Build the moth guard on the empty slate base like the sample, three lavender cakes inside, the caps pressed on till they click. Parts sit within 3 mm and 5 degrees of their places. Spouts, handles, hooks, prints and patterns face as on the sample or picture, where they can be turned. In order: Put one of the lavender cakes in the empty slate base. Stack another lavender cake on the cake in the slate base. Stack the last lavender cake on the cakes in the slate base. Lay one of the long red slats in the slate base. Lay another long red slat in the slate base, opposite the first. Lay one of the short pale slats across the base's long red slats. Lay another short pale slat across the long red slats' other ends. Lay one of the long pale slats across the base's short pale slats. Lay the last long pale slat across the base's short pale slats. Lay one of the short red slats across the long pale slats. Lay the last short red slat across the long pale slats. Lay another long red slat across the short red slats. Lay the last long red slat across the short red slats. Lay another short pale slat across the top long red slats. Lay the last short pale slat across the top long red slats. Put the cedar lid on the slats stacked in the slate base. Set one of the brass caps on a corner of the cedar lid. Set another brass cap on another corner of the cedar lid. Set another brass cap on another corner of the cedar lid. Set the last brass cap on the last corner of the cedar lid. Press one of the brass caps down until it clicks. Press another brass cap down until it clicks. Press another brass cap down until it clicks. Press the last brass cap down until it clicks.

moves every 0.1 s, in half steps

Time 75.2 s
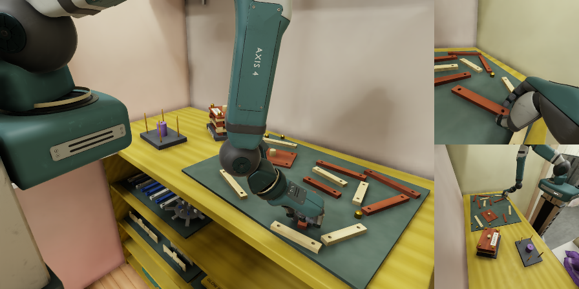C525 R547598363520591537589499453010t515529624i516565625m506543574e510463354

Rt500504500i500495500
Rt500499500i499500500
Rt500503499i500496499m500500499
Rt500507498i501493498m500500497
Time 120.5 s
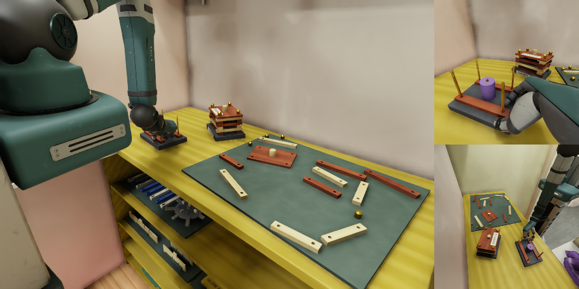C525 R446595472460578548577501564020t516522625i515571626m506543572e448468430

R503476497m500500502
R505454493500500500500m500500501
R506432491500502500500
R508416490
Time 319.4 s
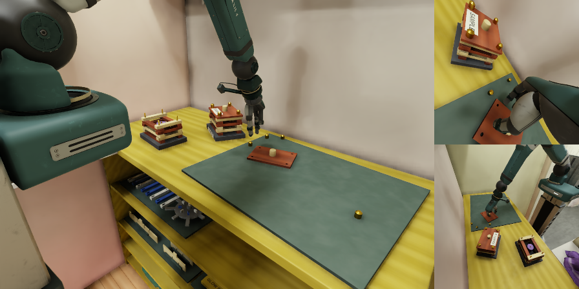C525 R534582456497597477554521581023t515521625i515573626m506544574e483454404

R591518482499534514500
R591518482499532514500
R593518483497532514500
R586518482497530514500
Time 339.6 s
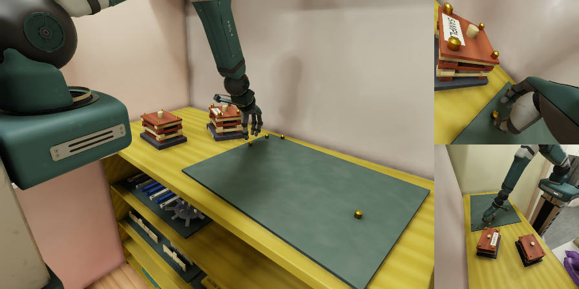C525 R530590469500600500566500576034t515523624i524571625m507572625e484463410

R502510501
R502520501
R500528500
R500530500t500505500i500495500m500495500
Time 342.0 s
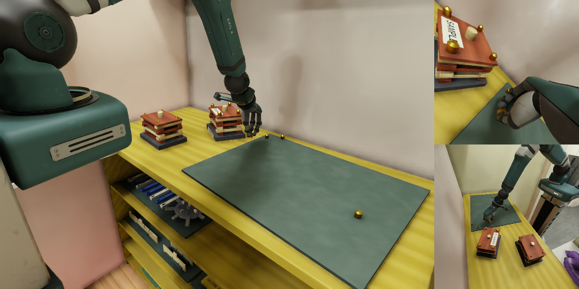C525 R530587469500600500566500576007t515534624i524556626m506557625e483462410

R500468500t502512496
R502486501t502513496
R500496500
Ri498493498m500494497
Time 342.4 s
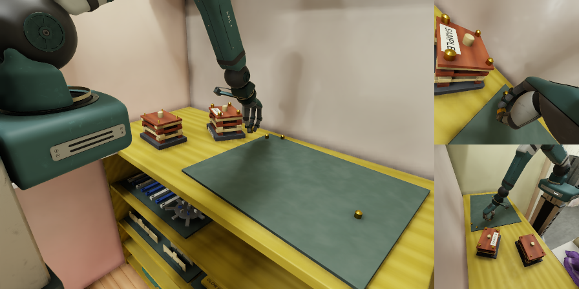C525 R531584469500600500566500576007t515534624i524556625m506557625e482458408

Rt502513496
R500498500t502514496i498492497
R495490502
R487476506500498500500
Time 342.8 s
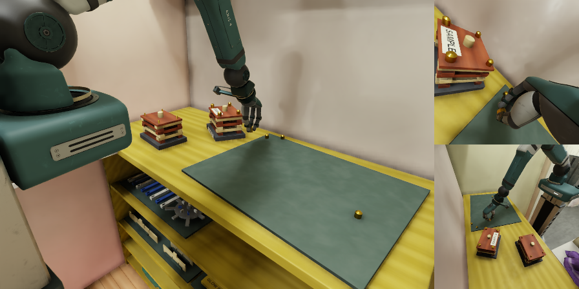C525 R530583470500600500565500576007t515534624i524556626m506557625e482458408

R473452513500494500500
R460432519500492500500
R445422526500490500500
R434424530500488500500
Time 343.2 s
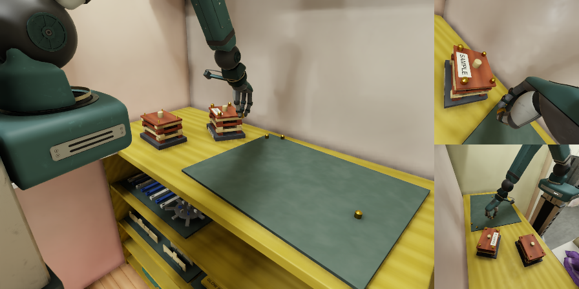C525 R520569474500600500560500580007t515534624i524556625m506557625e475448406

R421442538500484500500
R408464543500480500500
R403486546500480500500
R399498549500480500500
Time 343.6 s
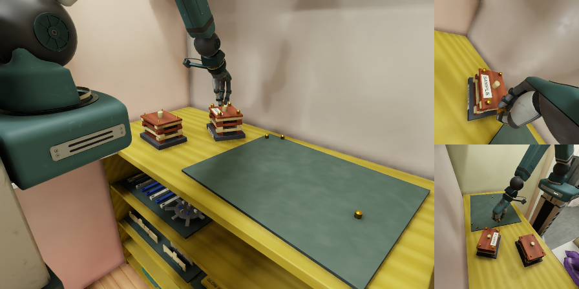C525 R501562482501600500548500587007t515534624i524556625m506557625e464441406

R397504548499478502500
R397504548499478502500
R397504548500478500500
R396506547502480501500
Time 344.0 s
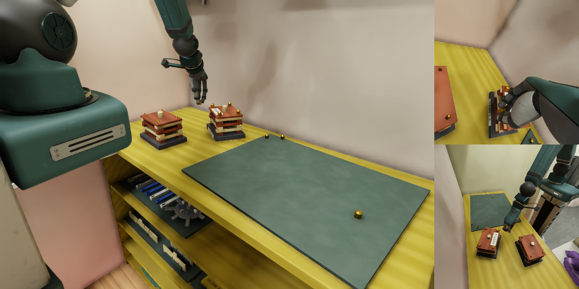C525 R480563491501600500534500594007t515534624i524556625m506557625e456442410

R396504547502480501500
R397504548500480500500
R397502548500480500500
R398504546500480500500
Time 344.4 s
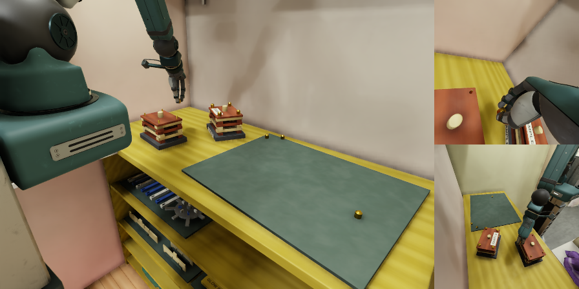C525 R459564501500600500519500598007t515534624i524556625m506557625e447444415

R403504544500482500500
R416508538500484500500
R440522526500490500500
R464532514502494501500
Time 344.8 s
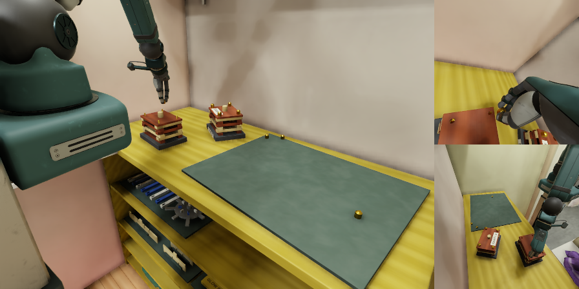C525 R444568507500600500509500600007t515535624i524556625m506557625e440448420

R484532507
R495522502
R498510499
hold
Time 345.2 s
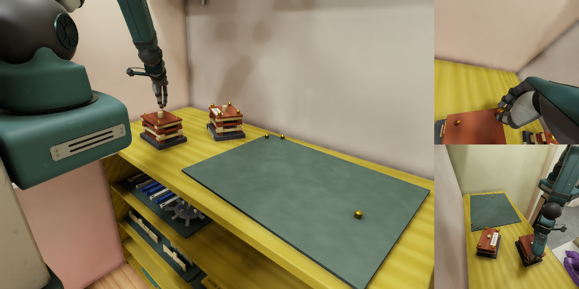C525 R442572508500600500508500600007t515535624i524556625m506557625e439451422

hold
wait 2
R501504498
R501508498
R500510500
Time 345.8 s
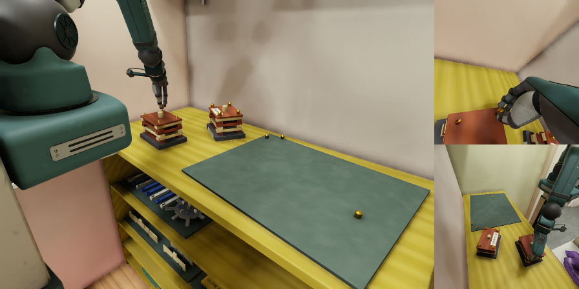C525 R442572508500600500508500600007t515535624i524556625m506557625e439452422

R500510500
R500510500
R500508500
hold
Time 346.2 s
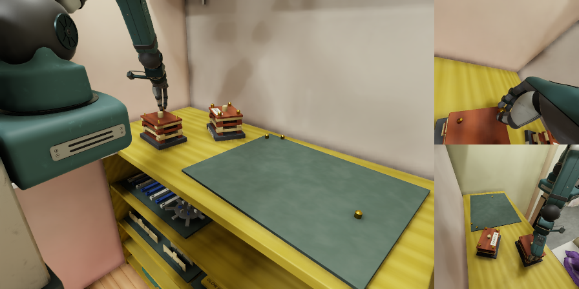C525 R442574508500600500508500600007t515534624i524556625m506557625e439453423

hold
hold
R500502500t501508498i499496499m500497499
R500504500t500499500i500499500m500499500
Rt500498500i500502500m500502500
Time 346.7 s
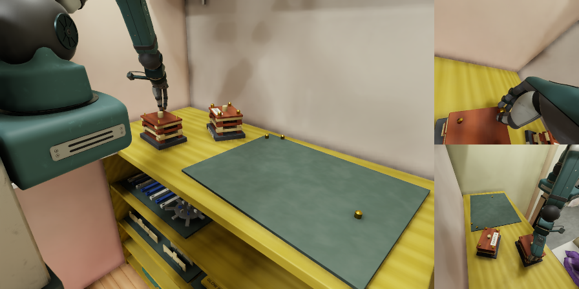C525 R442575508500600501508499600009t515533625i525556626m506557625e439454424

R501500498t500496500i500504500m500504500
R501482498t500491500i501513500m500511500
R503462499t500490500i501513500m500513500
R519444497500504500500t500494500i499510500m500509500
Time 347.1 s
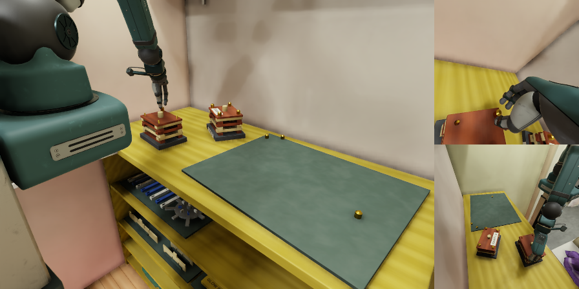C525 R443570508500600500509499600029t515524625i525568626m506568625e439451422

R540442490498508499500i499503500m500503500
R573460483498514499500t500499500i499502500m500502500
R596486480500518500500m500501500
R610500476500520500500
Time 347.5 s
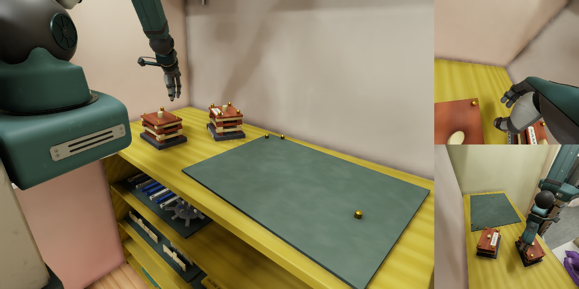C525 R456563505500600500517500598033t515523625i524571626m506571625e444445417

R613502475500520500500
R613502475500520500500
R613502475500520500500
R613502473500520500500
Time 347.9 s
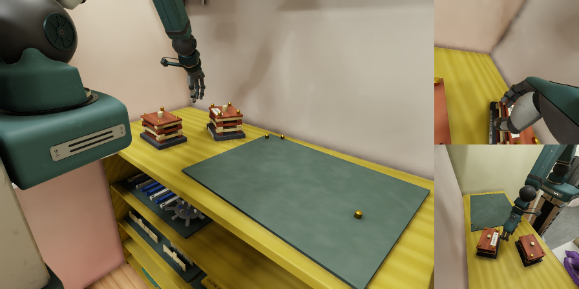C525 R482563500500600500534500594033t515523625i524571626m506571625e454446415

R615500474500520500500
R613500475500520500500
R613500475500520500500
R613500473500518500500
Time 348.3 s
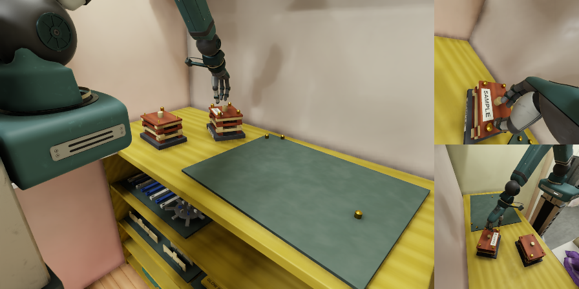C525 R506563496499600500548500588033t515523625i524571626m506571625e464449413

R613500473501518498500
R612504473501518498500
R611508475500518500500
R604528476500516500500
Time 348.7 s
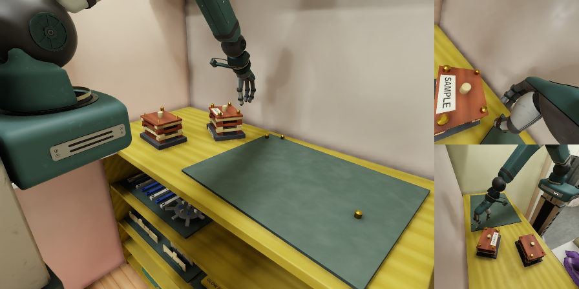C525 R529565491500600500559500581033t515523625i524571626m506571625e475454411

R594550479501514498500
R578574481501510498500
R562586485501508498500
R547584488500506500500
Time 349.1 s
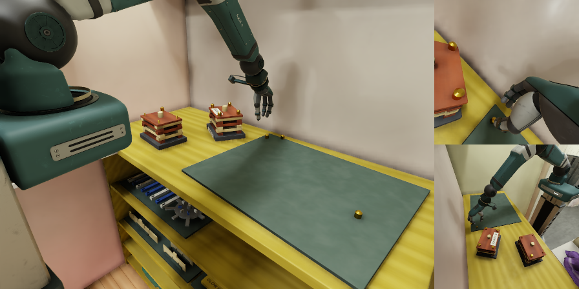C525 R544581488500600500565500576033t515523625i524571626m506571625e484468413

R536572490500506500500
R524548492
R515530495501502498500
R508512497
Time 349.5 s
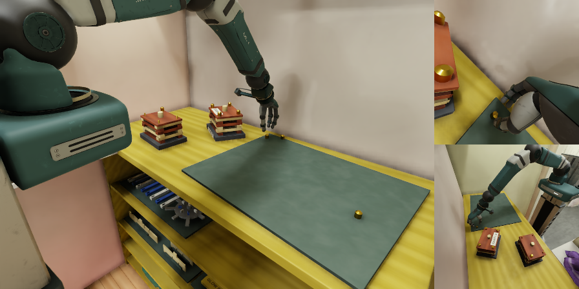C525 R549590487500600500567500575033t515523625i524571626m506571625e488479414

R503504499
hold
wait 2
R500510500
R500520500
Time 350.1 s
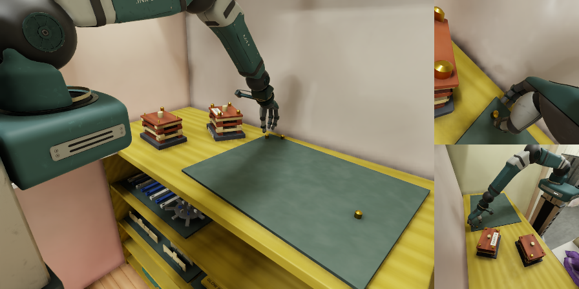C525 R549592487500600500567500575033t515523625i524571626m506571625e489480414

R500528500
R498530499t500506500i500493500m500495500
R498526499
R500518500t500506500i500493500m500495500
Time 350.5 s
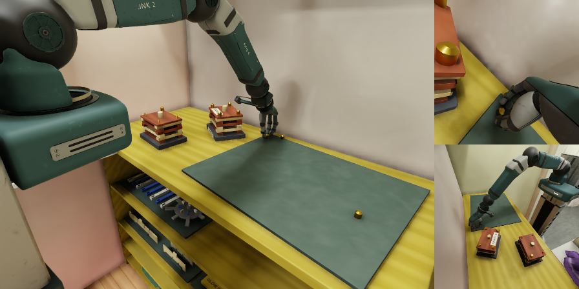C525 R549597487500600500567500575024t515527625i524565626m506567625e489485415

R500510500t500505500i500493500m500495500
Rt500505500i500493500m500495500
Rt500505500i500493500m500495500
Rt500505500i500493500m500495500
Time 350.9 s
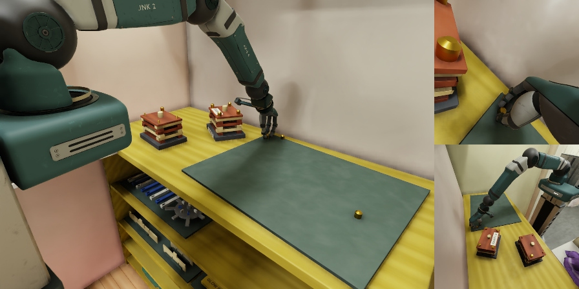C525 R549598487500600500567500575012t515533625i524558626m506561625e489486415

Rt500505500i500493500m500495500
Rt500500499i499498499m500495500
Rm500495500
Rt501507498i499494498m500499499
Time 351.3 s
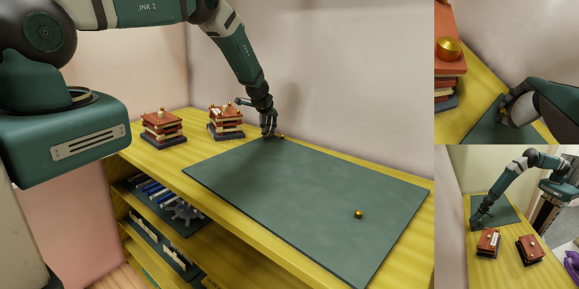C525 R549598487500600500567500575010t514532625i524556626m506556626e489486415

Rt502514497i499492498m500498498
Rt502516496i499491498m500498498
Rm500496498
Rt502512497
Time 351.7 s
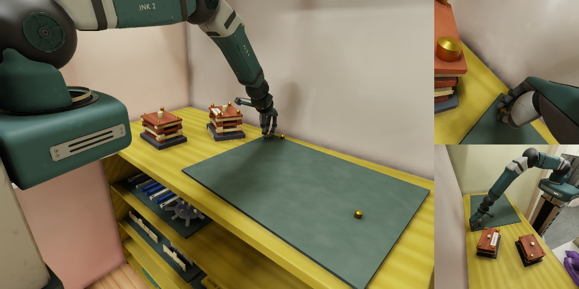C525 R549598487500600500567500575006t514535624i526554626m506558625e489486415

R500498500m500495498
R500486500i497492497
R500470500
R500452500
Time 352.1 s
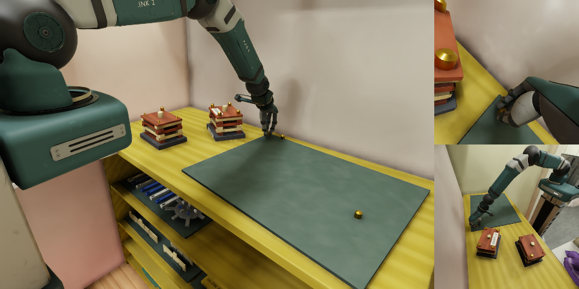C525 R549594487500600500567500575007t514534625i525554626m507558625e489483414

R500442500
R500450500
R500468500
R500486500
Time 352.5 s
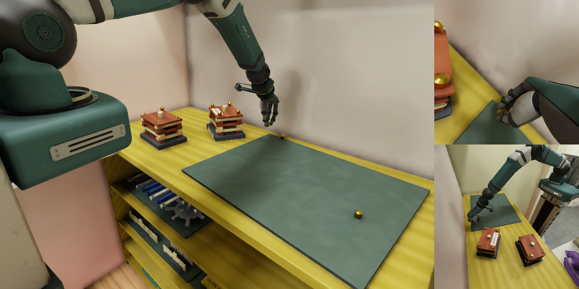C525 R549585487500600500567500575007t514534625i525554626m507558625e488476413

hold
hold
R493488502
R484474502500498500500
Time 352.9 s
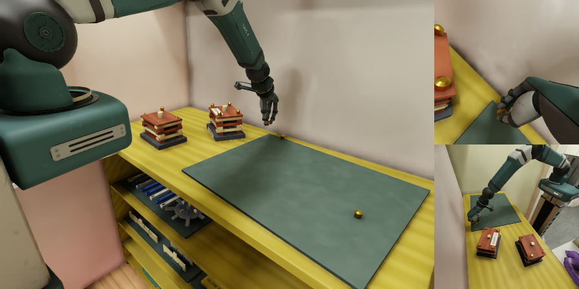C525 R548583487500600500566500575007t514534625i525554626m507558625e487474413

R469450503500496500500
R452432503500494500500t503513496
R438422506500492500500
R426426508500490500500t504515495m499494497
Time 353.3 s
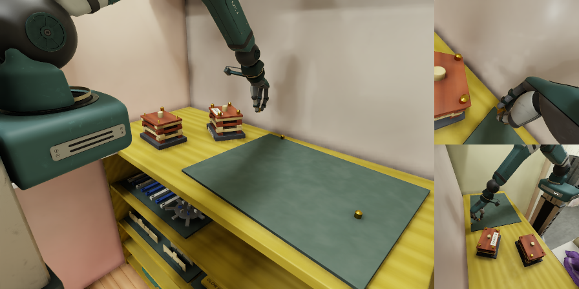C525 R537569488501600501563499578007t514535625i525554626m507558625e481461411

R413444509499488502500t504516495i497491497m499493497
R398464509499486502500t504517494i497490496
R391484511499484502500
R388496512500482500500
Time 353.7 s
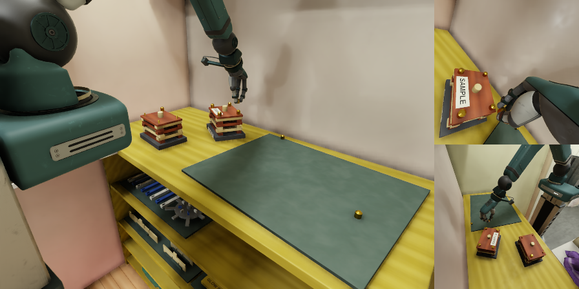C525 R516562489500600500554500584006t515535625i525555626m506557625e471449409

R388504512498482499500
R386504511497482501500
R388502512499482502500
R386504511500480500500
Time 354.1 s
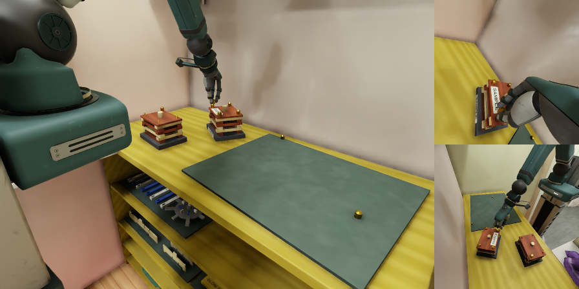C525 R493563491500600500542500591006t515536625i525555626m506557625e461444410

R386504511500480500500
R385504513499480502500
R385502513499480502500
R386502511500478500500
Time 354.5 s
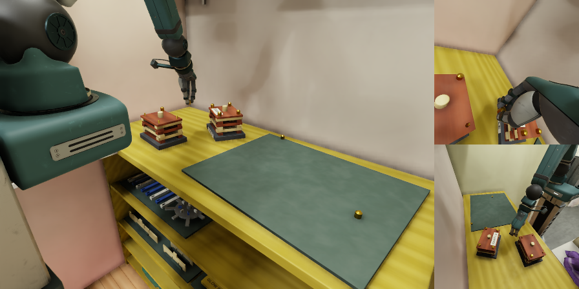C525 R469564493500600500527500596006t515536625i525555626m506557625e451441412

R386502511500478500500
R384504511499478502500
R384502511499478502500
R386502511500478500500
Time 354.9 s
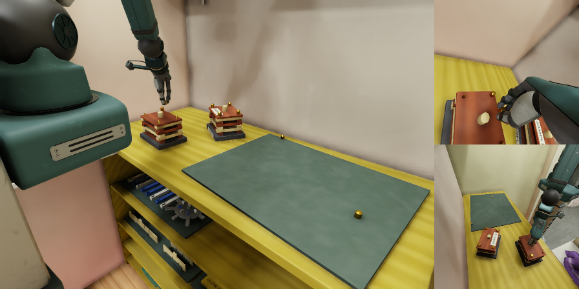C525 R448564494500600500513500599006t515536625i525555626m506557625e441441413

R393504510500480500500
R406506509500482500500t502516495
R433520506500488500500
R460532504502494501500
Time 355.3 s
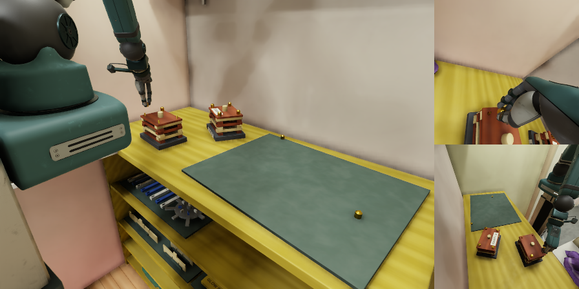C525 R429567495500600500499500600006t514535625i525554626m506557625e433442415

R480532501t503511497i497492498m500495498
R491522501500498500500
R496512499i497492497
Rt502512496
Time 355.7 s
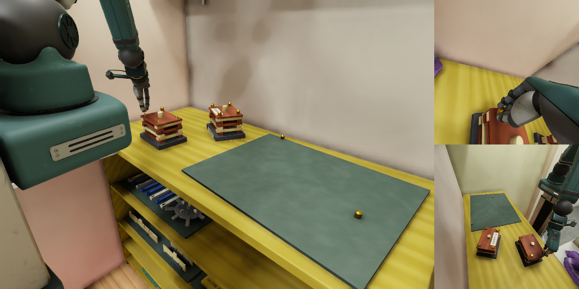C525 R427571495500600500498500600006t515535625i525555627m506557625e432445418

R500500500
hold
hold
hold
R501504498
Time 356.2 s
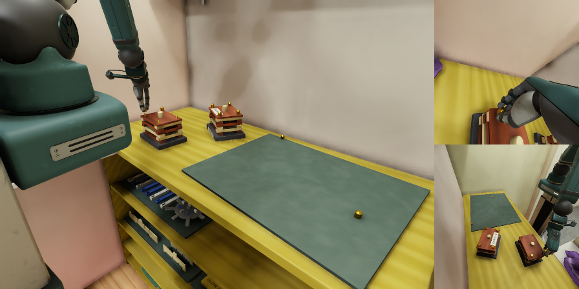C525 R427571495500600500498500600006t515535625i525555626m506557625e432445418

R500508500
R500510500
R500510500
R500508500
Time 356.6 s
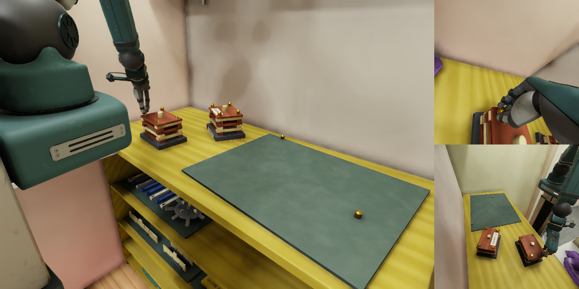C525 R427573495500600500498500600006t515535625i525555626m506557625e432447419

R500506500
R500504500
hold
hold
hold
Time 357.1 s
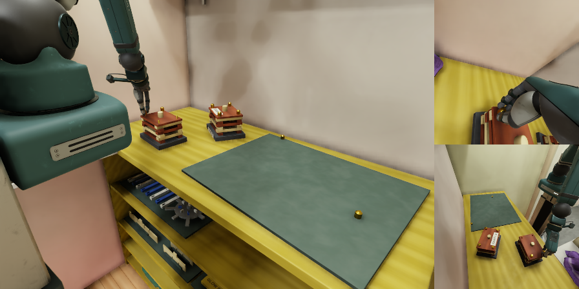C525 R427574495500600500498500600006t515535625i525555626m506557625e432447419

R500502500t501506499i499496499m500498499
R500504500t500499500i500499500m500499500
Rt500498500i500502500m500502500
R500498500t500496500i501507501m500504500
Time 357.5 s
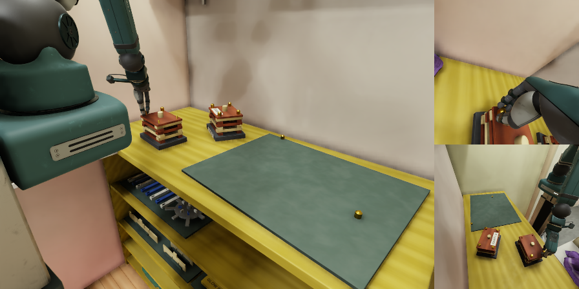C525 R427575495500600500498500600010t514532625i525556627m506558625e432448420

R501482498t501491499i500516500m500511500
R504462500t501489499i499516498m500514499
R520444497500504500500t501494499i498510498m500508500
R541442494500510500500t500499500i499502499m500502500
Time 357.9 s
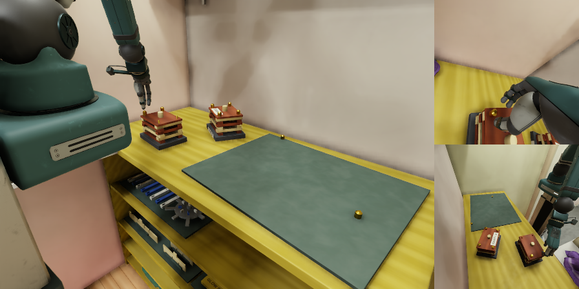C525 R430566495500600500500500600033t515523624i524571625m506570625e433443416

R574462492500516500500t500499500i500501500m500501500
R599488489500520500500m500501500
R611500490500522500500
R616500489500522500500
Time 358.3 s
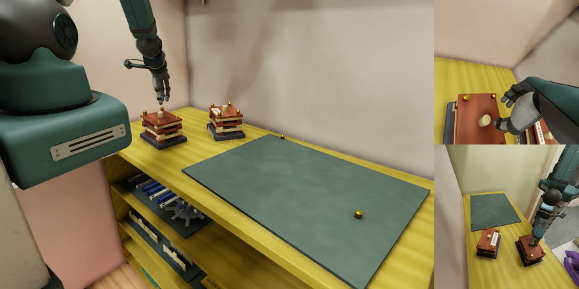C525 R450563494500600500515500599034t515523624i524571625m506571625e441440412

R617500488500522500500
R617500488500522500500
R617502488500522500500
R617500488500522500500
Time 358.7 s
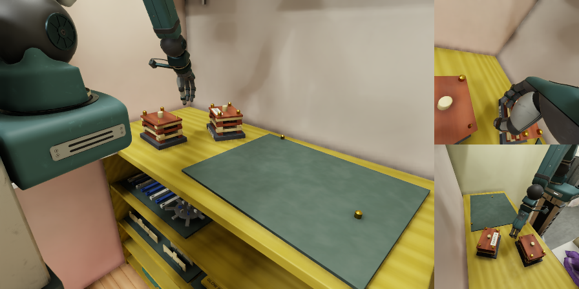C525 R474563492500600500531500595034t515523624i524572625m506571625e451441411

R615500485500520500500
R615500487501520498500
R615502487501520498500
R615502487500520500500
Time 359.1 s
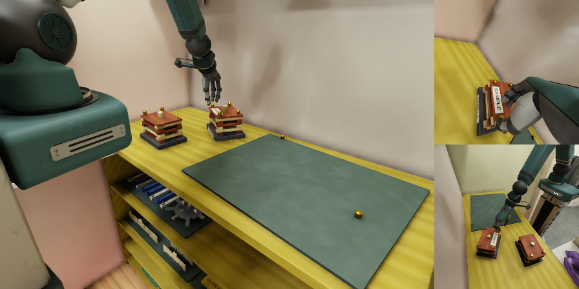C525 R494563490500600500543500590034t515523624i524572625m506571625e461444410

R615500485500518500500
R615500487501518498500
R615502487501518498500
R613508486500516500500
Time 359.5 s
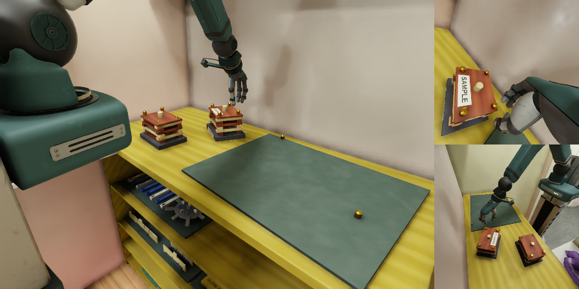C525 R518564489500600500555500583034t515523624i524572625m506571625e471449410

R611520485500516500500
R606534486500514500500
R599550487501514498500
R592562489501512498500
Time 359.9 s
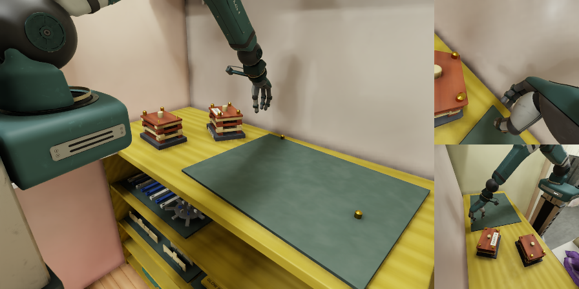C525 R543572486500600500565500576034t515523624i524572625m506571625e482461410

R588570489501512498500
R583570492501510498500
R574564492501508498500
R561552492501508498500
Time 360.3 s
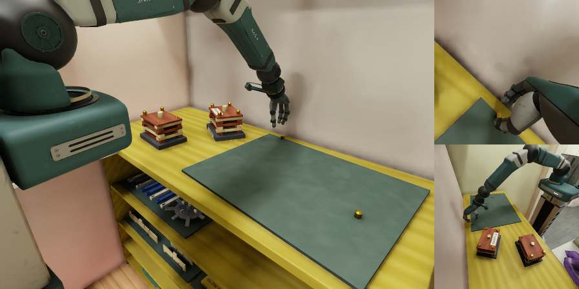C525 R560586485500600499570501571034t515523624i524572625m506571625e491480411

R541536494
R525520497
R511508498
hold
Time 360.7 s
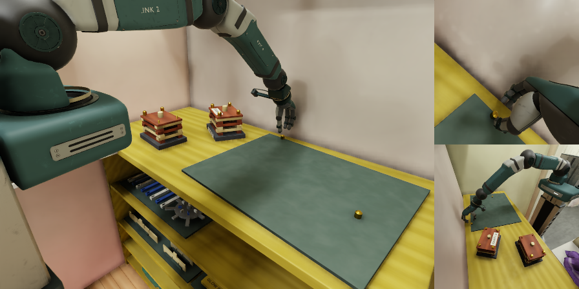C525 R565590485500600500571500570034t515523624i524572625m506571625e494488411

R500500500
hold
hold
R500510500
R500520500
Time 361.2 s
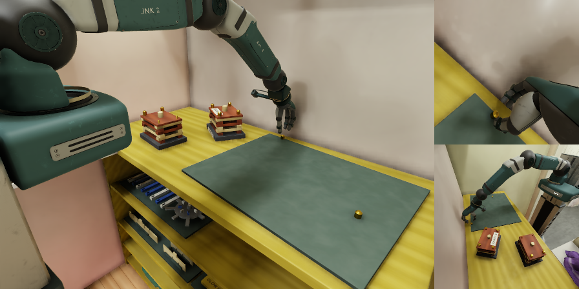C525 R565592485500600500571500570034t515523624i524572625m506571625e494489411

R499530502
R499532502t500504500i500495500m500496500
R500526500
R500518500t500504500i500495500m500496500
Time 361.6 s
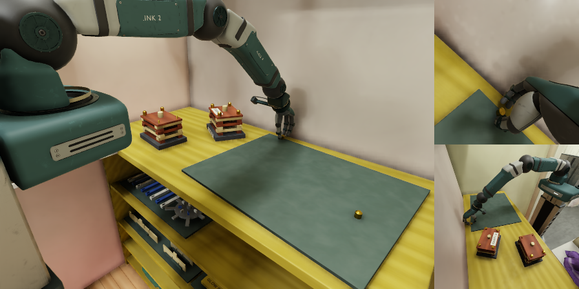C525 R565597485500600500571500570027t515526624i524567625m506568625e494494411

Rt500504500i500495500m500496500
Ri500495500m500496500
Rt500503500i500495500m500496500
Rt500503500i500494500m500496500
